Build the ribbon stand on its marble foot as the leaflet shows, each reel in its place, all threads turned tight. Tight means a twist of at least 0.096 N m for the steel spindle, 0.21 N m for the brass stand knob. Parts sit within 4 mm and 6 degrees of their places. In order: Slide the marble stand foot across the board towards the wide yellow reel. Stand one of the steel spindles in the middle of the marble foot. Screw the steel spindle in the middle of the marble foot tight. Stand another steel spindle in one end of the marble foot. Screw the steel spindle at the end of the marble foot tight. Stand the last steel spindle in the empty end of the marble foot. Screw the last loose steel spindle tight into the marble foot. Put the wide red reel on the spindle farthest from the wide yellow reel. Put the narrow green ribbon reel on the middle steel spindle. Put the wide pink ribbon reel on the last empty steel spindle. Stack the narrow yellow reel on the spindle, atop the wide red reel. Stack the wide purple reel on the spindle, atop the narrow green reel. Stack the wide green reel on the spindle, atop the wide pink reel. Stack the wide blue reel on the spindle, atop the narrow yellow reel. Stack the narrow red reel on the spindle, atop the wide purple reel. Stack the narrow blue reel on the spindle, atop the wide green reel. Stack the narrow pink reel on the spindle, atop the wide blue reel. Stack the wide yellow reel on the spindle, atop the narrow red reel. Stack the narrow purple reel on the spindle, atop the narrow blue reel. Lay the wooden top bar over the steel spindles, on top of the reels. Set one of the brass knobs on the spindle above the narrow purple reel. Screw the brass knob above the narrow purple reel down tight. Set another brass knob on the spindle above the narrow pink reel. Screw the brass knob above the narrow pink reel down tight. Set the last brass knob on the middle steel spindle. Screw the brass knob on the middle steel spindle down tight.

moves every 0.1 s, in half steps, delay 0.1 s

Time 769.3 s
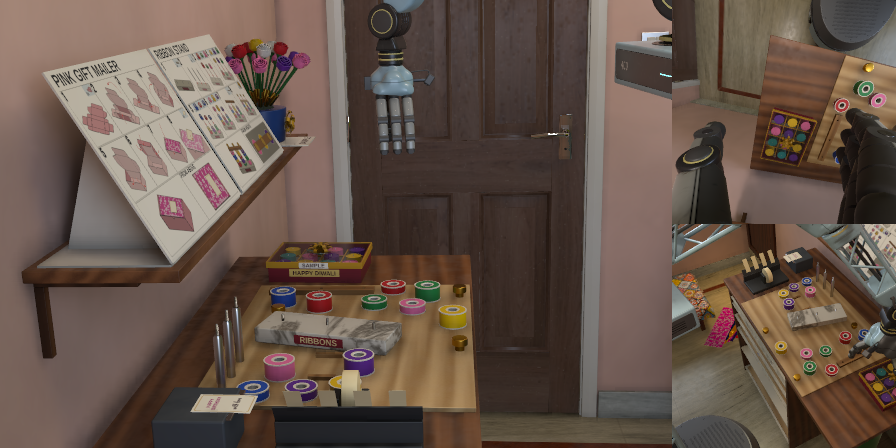C515 R531593799500600500504500400152t500408676i530590678m500590678r470590678e597438759

hold
R498502487t500503500i500497500m500497500r500497500
R495506469t500505500i500495500m500495500r500495500
R489510438499502502500
R484516408501504503500t500504500i500496500m500496500r500496500
R479520387500504504500t500502501i500499500m500499500r500499500
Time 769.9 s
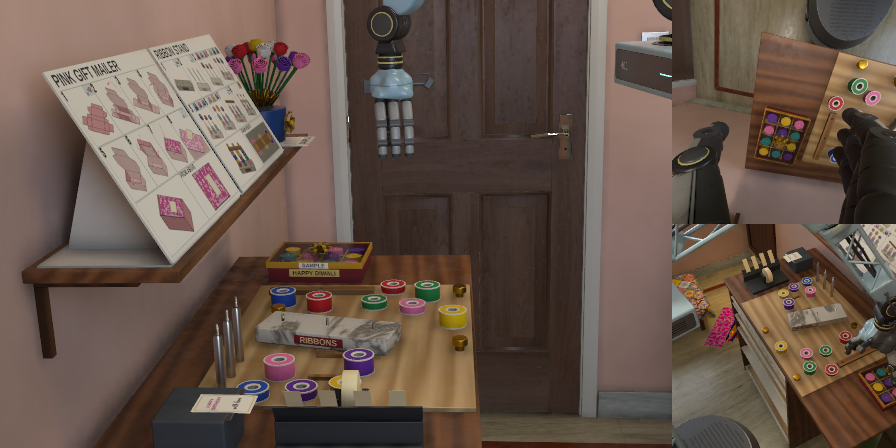C515 R530595791499600500503500400149t500413676i530585678m500585678r470585678e595436757

R477524379500504504500t500508502i500496501m500496501r500496501
R477524379498504503500t500501499i500499499m500499499r500499499
R478522377499504502500t500503500i500498500m500498500r500498500
R478522377499504502500t500507502i500496501m500496501r500496501
R478524377498504503500t500498499i500501500m500501500r500501500
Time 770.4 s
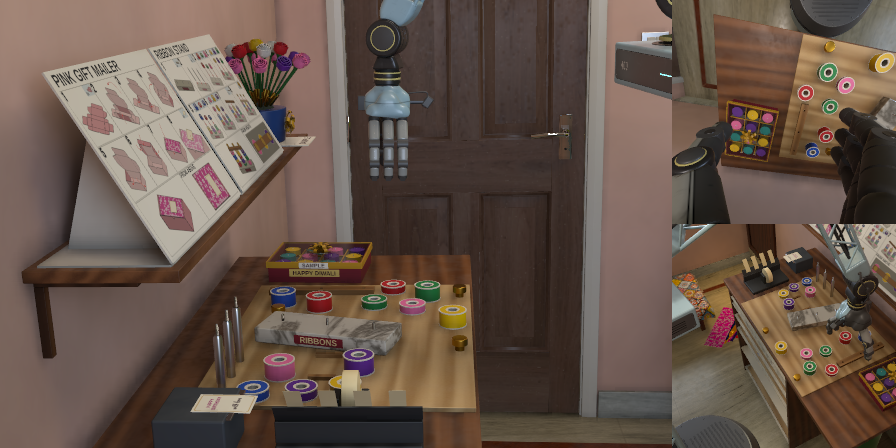C515 R525601759496600500499500400141t500417677i530581678m500581678r470581678e585433742

R478524377498504503500
R478524377500504504500i500503499m500503499r500503499
R478524377500504504500e453504413
R478522377498504503500
R478522377498504503500
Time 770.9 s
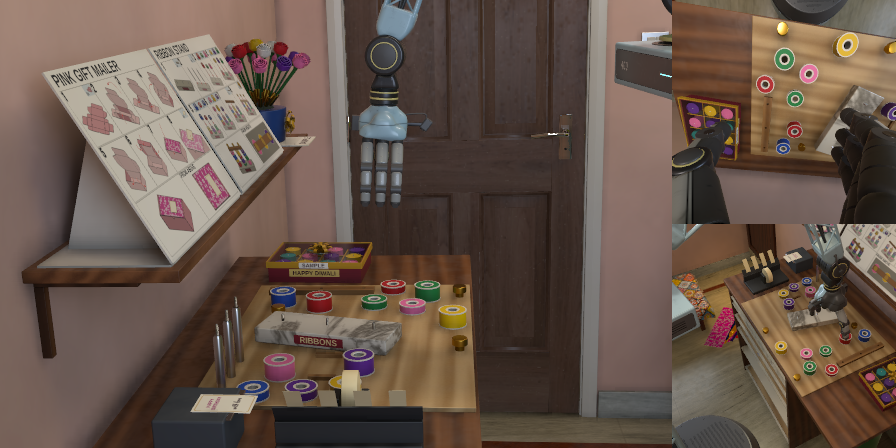C515 R519608726493600499495499400144t500415676i530583678m500583678r470583678e573433722

R477522379500504504500
R478524377501504503500
R478522377501504503500
R479522384500504504500
R482520398
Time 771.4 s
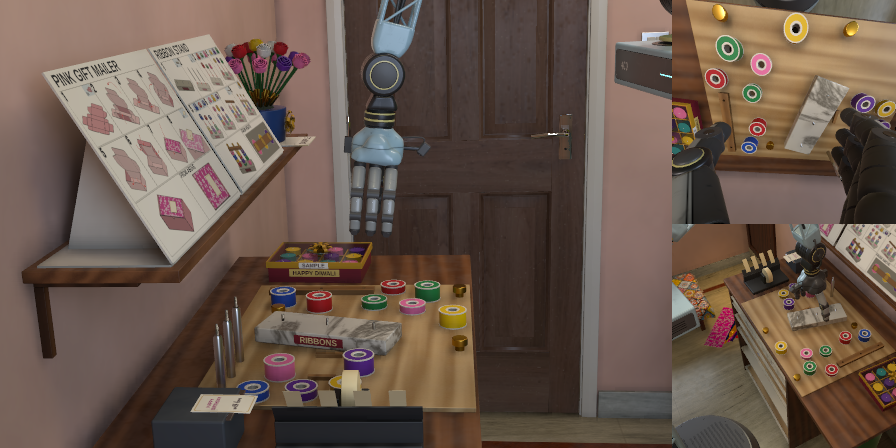C515 R514614693490599500491499400144t500415676i530583678m500583678r470583678e564437696

R487514419499502502500
R491510444
R495506469499500502500
hold
hold
